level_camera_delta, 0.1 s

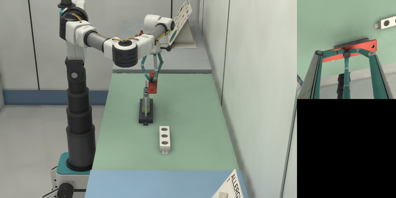R 23 929 2120, 1 100 0, -72 1 -70, 19, tips 0 -14 198, 13 8 199, -15 9 199. Base. Camera 1109, 0 44 90, 100 0 0

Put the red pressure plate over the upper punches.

R469496477499500501504t500524491i467481484m534479483 B500500500
